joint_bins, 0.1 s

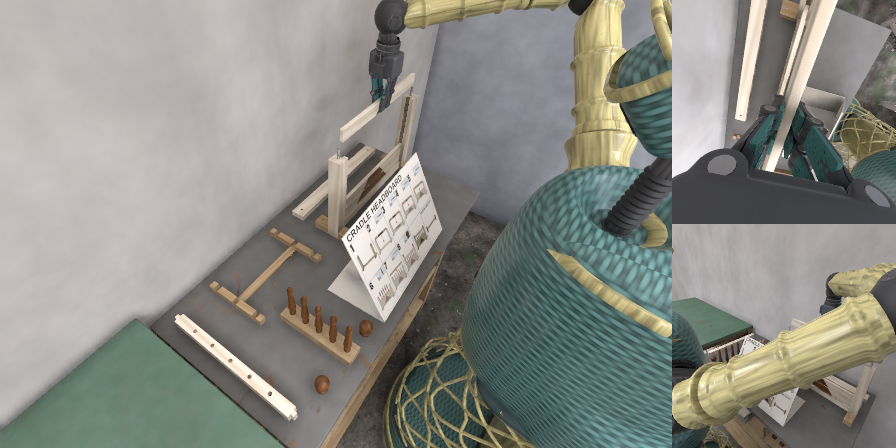R joints 147 45 43 108 125 79 -51, 673 -264 384, 0 0 -100, -100 -7 0, 12. Torso joints 556. Base. Camera 163 591 919, 42 -53 -74, -78 -63 2

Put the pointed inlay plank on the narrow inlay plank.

126 129 127 130 126 125 129 1 128 128 128 128
